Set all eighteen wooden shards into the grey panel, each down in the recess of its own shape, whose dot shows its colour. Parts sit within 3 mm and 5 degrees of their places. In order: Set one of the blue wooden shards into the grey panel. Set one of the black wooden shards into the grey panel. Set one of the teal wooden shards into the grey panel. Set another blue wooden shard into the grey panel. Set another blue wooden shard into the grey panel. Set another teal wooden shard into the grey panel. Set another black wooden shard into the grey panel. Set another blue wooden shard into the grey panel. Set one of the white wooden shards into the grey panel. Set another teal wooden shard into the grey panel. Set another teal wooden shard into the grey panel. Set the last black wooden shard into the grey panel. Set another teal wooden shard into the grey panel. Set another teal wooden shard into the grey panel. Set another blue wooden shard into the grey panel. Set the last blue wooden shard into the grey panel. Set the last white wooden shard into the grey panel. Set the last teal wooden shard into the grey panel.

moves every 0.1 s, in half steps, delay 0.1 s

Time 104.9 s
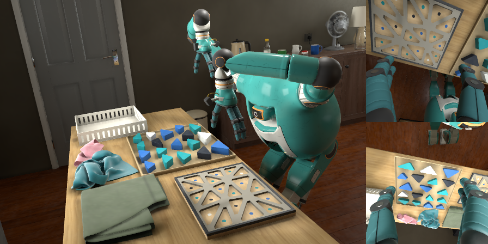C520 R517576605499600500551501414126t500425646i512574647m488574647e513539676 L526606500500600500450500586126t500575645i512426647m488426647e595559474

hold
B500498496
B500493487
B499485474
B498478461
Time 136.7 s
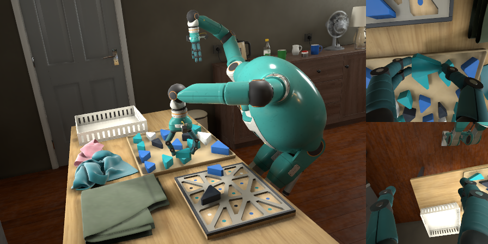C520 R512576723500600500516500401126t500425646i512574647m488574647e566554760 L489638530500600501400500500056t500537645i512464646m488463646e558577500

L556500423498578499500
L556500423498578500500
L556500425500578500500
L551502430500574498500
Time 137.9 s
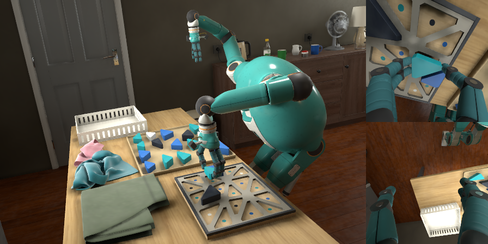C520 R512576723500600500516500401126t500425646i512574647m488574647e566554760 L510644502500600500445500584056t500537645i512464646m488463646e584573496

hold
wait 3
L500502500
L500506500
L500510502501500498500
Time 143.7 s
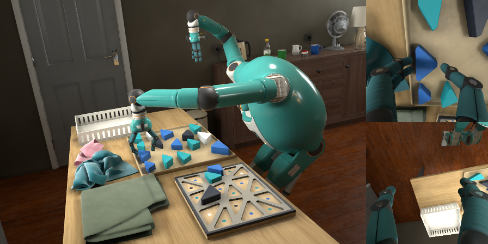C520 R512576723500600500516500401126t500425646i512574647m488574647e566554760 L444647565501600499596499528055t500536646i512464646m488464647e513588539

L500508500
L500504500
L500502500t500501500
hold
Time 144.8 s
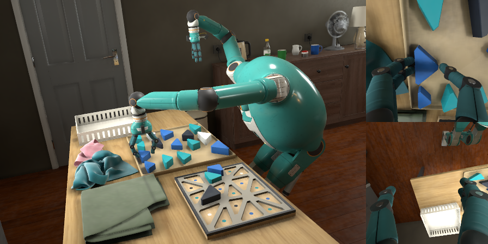C520 R512576723500600500516500401126t500425646i512574647m488574647e566554760 L444649565501600499596499528047t500532646i512468646m488469647e513589538

Lt500498500i500505500m500505500
Li500501500m500502500
Lt500494498i500503499m500504499
Lt500490497i500505498m500506498
L500496500i500506498
L500486500t500490498i500507499m500508498
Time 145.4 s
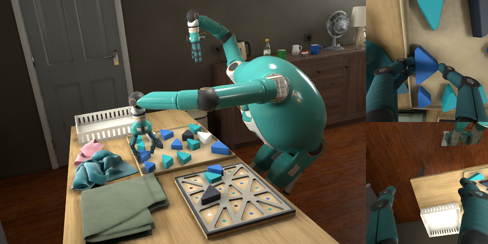C520 R512576723500600500516500401126t500425646i512574647m488574647e566554760 L444649565501600499596499528043t500530645i512470646m488470647e513589538

L500474500t500491498
L500462500
L500458500
L500464500
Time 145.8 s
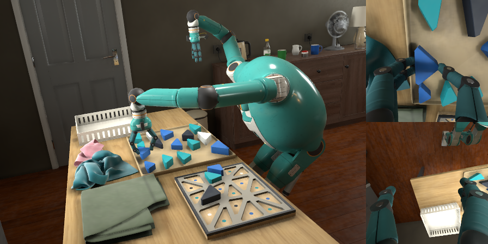C520 R512576723500600500516500401126t500425646i512574647m488574647e566554760 L444643565501600499596499528042t500530645i512470646m488470647e513586539

L500476500
hold
hold
hold
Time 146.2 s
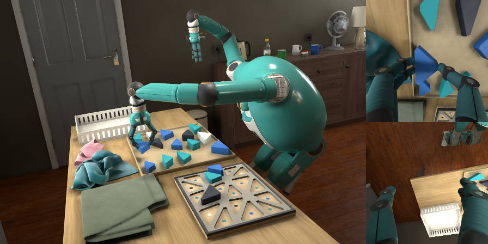C520 R512576723500600500516500401126t500425646i512574647m488574647e566554760 L444639565501600499596499528042t500530645i512470647m488470647e513584539

L505496495500498500500
L511492487500494500500
L528490469500488500500
L545494448500484500500
L563498427502478500500
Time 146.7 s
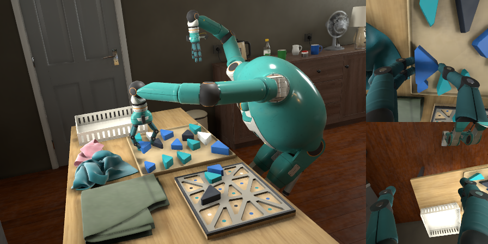C520 R512576723500600500516500401126t500425646i512574647m488574647e566554760 L448637560501600499594500535042t500530645i512470647m488470647e519583530

L576500414502472500500
L581498409500470500500
L581498409500470500500e589484423
L581500409500468500500e591482433
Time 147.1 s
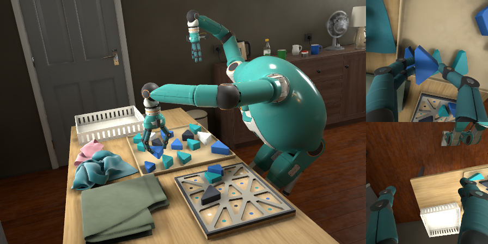C520 R512575723500600500516500401126t500425646i512574647m488574647e566554760 L465637542500600500585500553042t500530645i512470647m488470647e537581511

L581500409502468500500
L583500408501470498500
L581500409500470498500
L573502417500472500500
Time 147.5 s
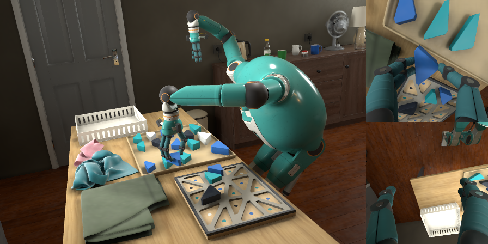C520 R512576723500600500516500401126t500425646i512574647m488574647e566554760 L483637521500600500569500572042t500530645i512470647m488470647e558578500

L563504427500476500500
L545510448500484498500
L526518471500492498500
L511520487500496500500
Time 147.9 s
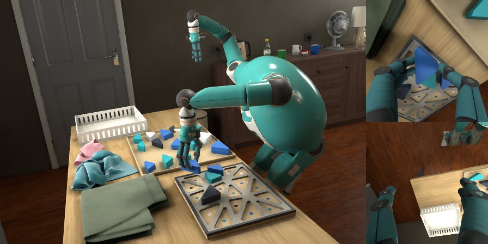C520 R512575723500600500516500401126t500425646i512574647m488574647e566554760 L495638508500600500558500582042t500530645i512470647m488470647e569576497

L503520495
L500514498
L500508500
hold
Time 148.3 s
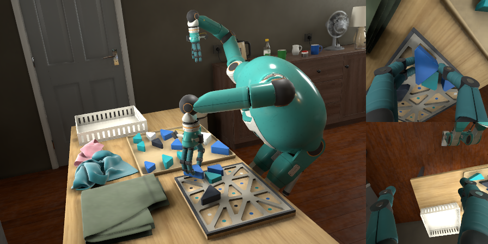C520 R512576723500600500516500401126t500425646i512574647m488574647e566554760 L496643506500600500556500583042t500530645i512470647m488470647e570577497

hold
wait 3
L500502500
L500506500
L500510502
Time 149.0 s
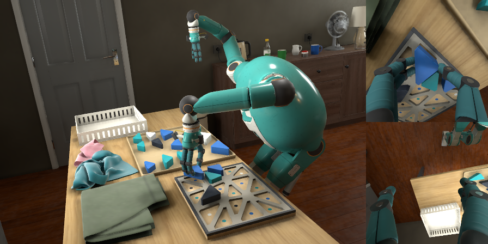C520 R512576723500600500516500401126t500425646i512574647m488574647e566554760 L496643506500600500556500583042t500530645i512470647m488470647e570577497

L499512502
L498512500
L500512500
L500512500
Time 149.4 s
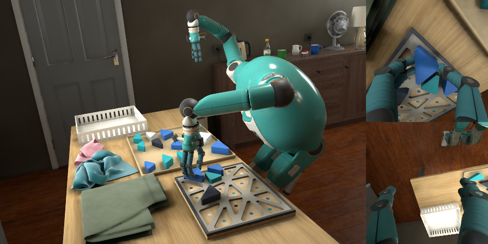C520 R512576723500600500516500401126t500425646i512574647m488574647e566554760 L496646507500600500556500583042t500530645i512470647m488470647e570578497

L500510500
L500506500
L500504500
hold
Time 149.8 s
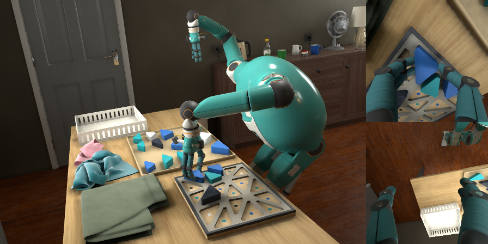C520 R512576723500600500516500401126t500425646i512574647m488574647e566554760 L496648507500600500556500583042t500530645i512470647m488470647e570578497

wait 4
Lt500496499i500504499m500504499
L500498500t500501500i500501500m500501500
Lt500502500i500498500m500498500
L500496500t500502500i500497500m500497500
L500488500t500503500i500496500m500496500
L499478502
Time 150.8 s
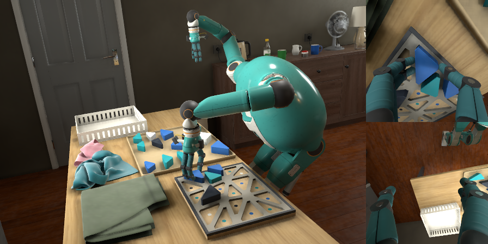C520 R512576723500600500516500401126t500425646i512574647m488574647e566554760 L496647507500600500556500583047t500532645i512468647m488468647e570578497

L493468506500502500500
L482464512500508500500
L457474529500520500500t500501500
L431492547500530498500e427510520
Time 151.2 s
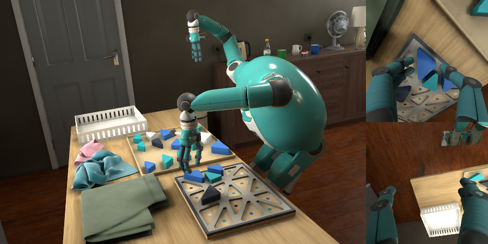C520 R512575723500600500516500401126t500425646i512574647m488574647e566554760 L491640510500600500562500578051t500535645i512466647m488466647e566578498

L408500563500540498500e401510534
L396500572500546500500
L392500575498548500500
L396502572498548500500
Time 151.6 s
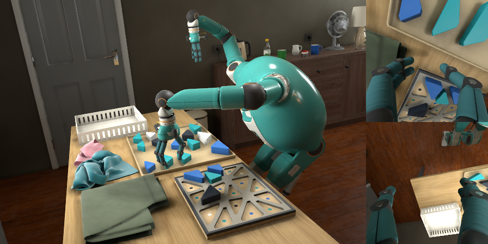C520 R512576723500600500516500401126t500425646i512574647m488574647e566554760 L470640525501600500585499553052t500535645i512466647m488466647e542581507

L408504563500542502500
L426506551500532502500
L454508532499520502500
L479506515499510502500
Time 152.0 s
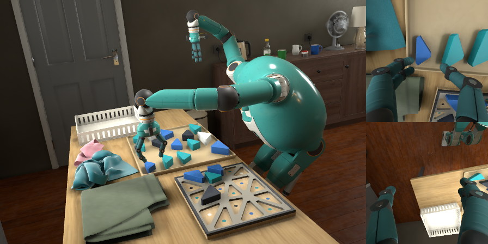C520 R512576723500600500516500401126t500425646i512574647m488574647e566554760 L454641536501600500595499532052t500535645i512466647m488466647e528584518

L493504504
L498502500500502500500
hold
L500500500
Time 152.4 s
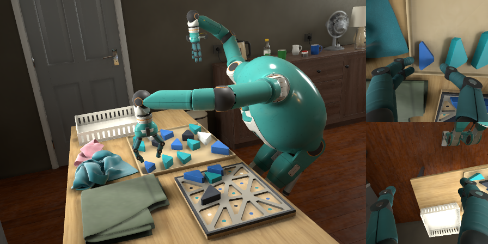C520 R512576723500600500516500401126t500425646i512574647m488574647e566554760 L452642537500600500596500528052t500535645i512466647m488466647e526585521

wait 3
L498504500t500498500i500501500m500501500
L499508502502498500500t500495499i500504499m500504499
L499512502t500499500i500501500m500501500
L498516500t500496500i500504500m500504500
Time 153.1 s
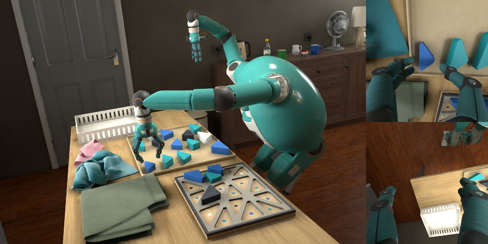C520 R512576723500600500516500401126t500425646i512574647m488574647e566554760 L452643537500600501596499529048t500532645i512468646m488468646e525586521

L500524500t500499500i500501500m500501500
L500530500t500495500i500503500m500503500
L500528500t500501500i500500501m500499500
L500520500m500499500
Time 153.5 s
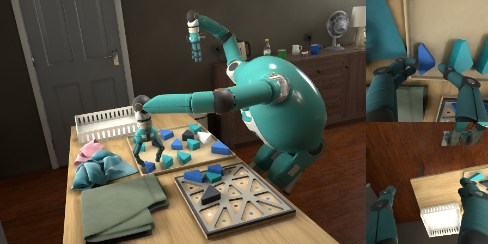C520 R512576723500600500516500401126t500425646i512574647m488574647e566554760 L452647537501600501596499529044t500531645i512469646m488470646e525588521

L500512500i500499500
L500506500
hold
hold
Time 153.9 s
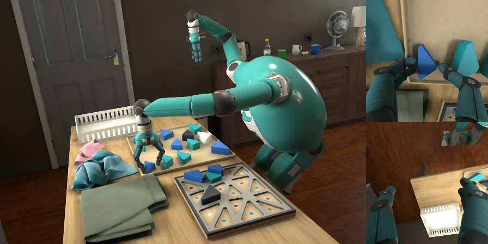C520 R512576723500600500516500401126t500425646i512574647m488574647e566554760 L452651537501600501596499529046t500532645i512469647m488469646e525589521

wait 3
Lt500496500i500505500m500504500
hold
Lt500496500m500504500
Lt500496500i500505500m500504500
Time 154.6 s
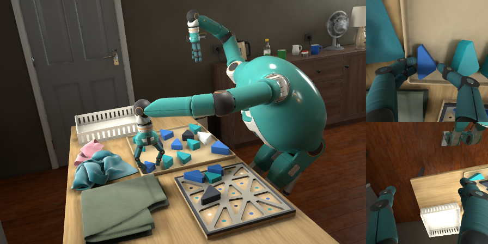C520 R512576723500600500516500401126t500425646i512574647m488574647e566554760 L452650537500600501596499529039t500529645i512473646m488472646e525589521

Lt500496500i500505500m500504500
Lt500496500m500504500
Lt500501500i500499500m500501500
Lt500497499i500503499m500501500
Lt500494498i500505498m500504499
Lt500490498i500508498m500506499
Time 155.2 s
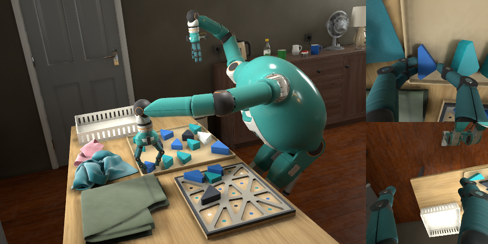C520 R512576723500600500516500401126t500425646i512574647m488574647e566554760 L452650537500600501596499529035t500527645i512475647m488474646e525589521

L500496500t500491498
L500488500
L500474500
L500460500m500506498
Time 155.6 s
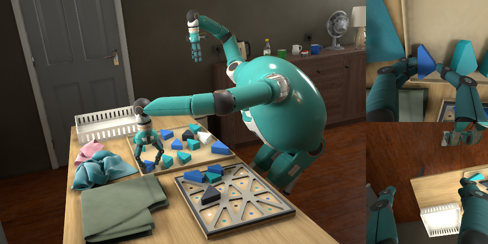C520 R512576723500600500516500401126t500425646i512574647m488574647e566554760 L452648537500600501596499529033t500526645i512475646m488475647e525588521

L500458500
L500466500
L500478500
hold
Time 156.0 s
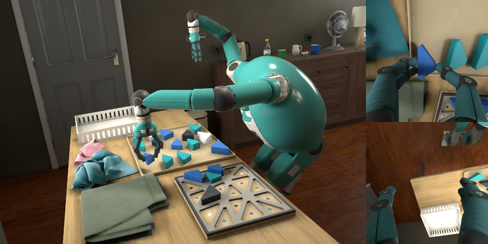C520 R512576723500600500516500401126t500425646i512574647m488574647e566554760 L452641537500600501596499529033t500526645i512475646m488475646e525585521

hold
L500500500
hold
L502498500500498500500
L505492497500494500500
L516490488500482500500
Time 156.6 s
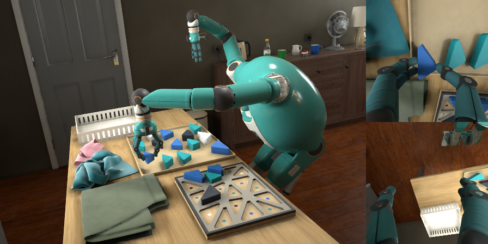C520 R512576723500600500516500401126t500425646i512574647m488574647e566554760 L452640537501600501595499531033t500526645i512475646m488475646e526584521

L529492477500464500500
L543496465500446500500
L555498456500434500500e557482454
Re507494496 L564500450502426500500
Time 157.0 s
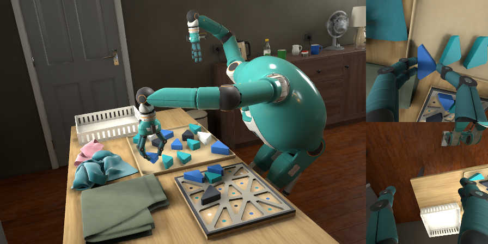C520 R512576723500600500516500401126t500425646i512574647m488574647e566554760 L460638531500600500581500559033t500526645i512475646m488475646e535582513

L564498450502422500500
L564500450500422500500
L564500450500422500500
L566500449500422498500
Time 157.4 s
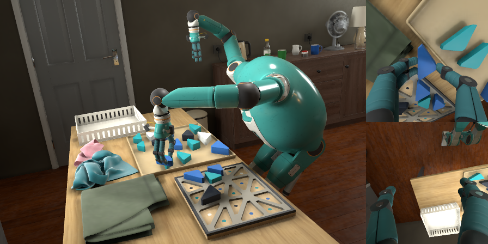C520 R512575723500600500516500401126t500425646i512574647m488574647e567553759 L472638521499600501541500591033t500526645i512475646m488475646e546580505

L566500449501420498500
L564500450502422500500
L564500450500422500500
L564500450500422500500
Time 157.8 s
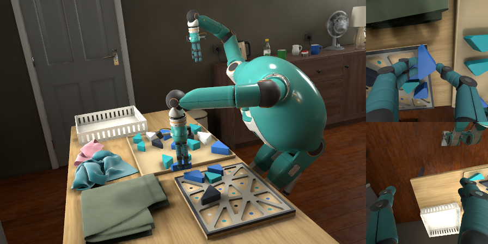C520 R512576723500600500516500401126t500425646i512574647m488574647e567553759 L489638509499600501475499597033t500526645i512475646m488475646e565577498

L564500450500422498500
L564498450500422498500
L564498450500422500500
L562500450500424500500
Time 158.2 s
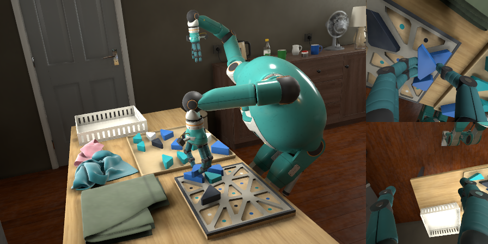C520 R512576723500600500516500401126t500425646i512574647m488574647e567553759 L501638499500600500430500571033t500526645i512475646m488475646e576575496

L557504456500432498500
L545508465500446498500
L531514476500464500500
L516520488500480500500
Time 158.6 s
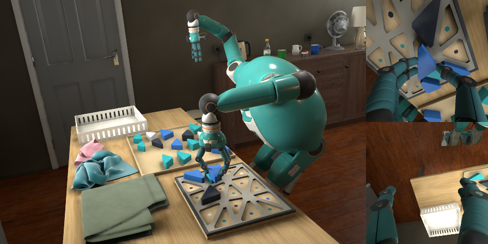C520 R512576723500600500516500401126t500425646i512574647m488574647e567553759 L513639489500600500404500528033t500526645i512475646m488475646e587572496

L505522495
L500518498
L500510500500500500500
L500504500
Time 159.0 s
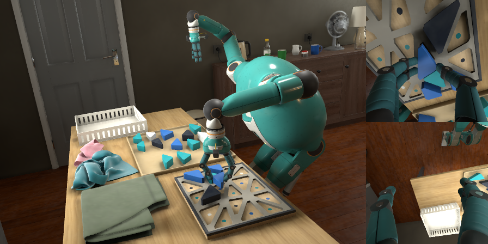C520 R512576723500600500516500401126t500425646i512574647m488574647e567553759 L515644488500600500402500519033t500526645i512475646m488475646e589572496

hold
L500500500
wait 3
L500504500
L500508500
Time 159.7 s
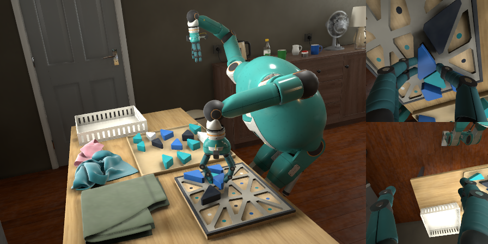C520 R512576723500600500516500401126t500425646i512574647m488574647e567553759 L516644488500600500402500519033t500526645i512475646m488475646e589572496

L500510500
L500512500
L500512500
L500512500
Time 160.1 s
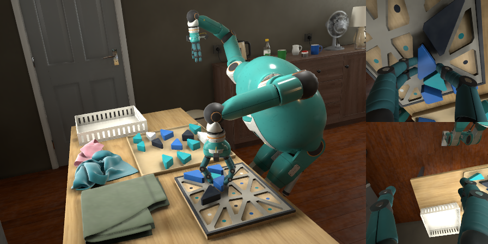C520 R512576723500600500516500401126t500425646i512574647m488574647e567553759 L516646488500600500402500519033t500526645i512475646m488475646e588572496

L500512500
L500510500
L500508500
hold
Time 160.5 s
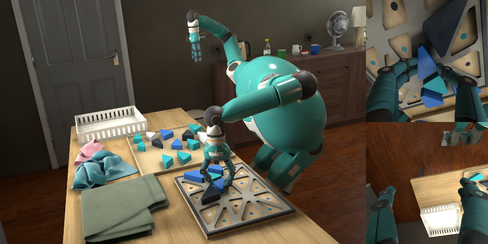C520 R512576723500600500516500401126t500425646i512574647m488574647e567553759 L515649488500600500402500519033t500526645i512475646m488475646e588573496

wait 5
L500500500500498500500t500496499i500503499m500503499
Lt500499500i500501500m500501500
L500498500t500502500i500498500m500499500
L500496500t500503500i500497500m500497500
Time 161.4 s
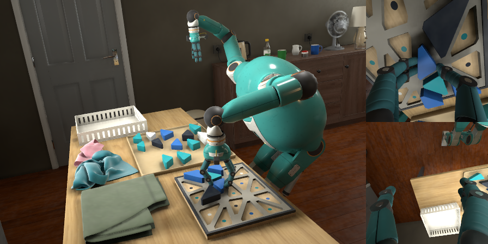C520 R512576723500600500516500401126t500425646i512574647m488574647e567553759 L515649488500600500402500518035t500526645i512475647m488475646e588573496

L500488500t500504500i500496500m500496500
L500478500t500506500i500493500m500493500
L497464505t500506500
L493458514500498500500
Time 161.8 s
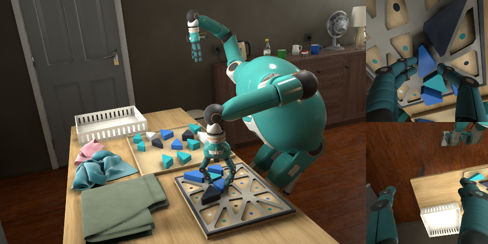C520 R512576723500600500516500401126t500425646i512574647m488574647e567553759 L515645488500600500402500518045t500531645i512470647m488470646e589572496

L484470537500492500500
L473488560500486500500
L464498583500482500500i500499500
L457500597502478500500
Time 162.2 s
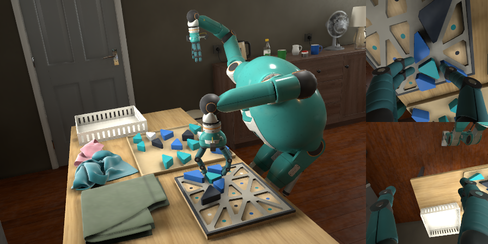C520 R512576723500600500516500401126t500425646i512574647m488574647e567553759 L511640497500600500401500510050t500534645i512467647m488467646e584573496

L455500603502476500500
L455502605500476500500e433508506
L455502603500478500500e429502511
L453498604500478502500e422504517
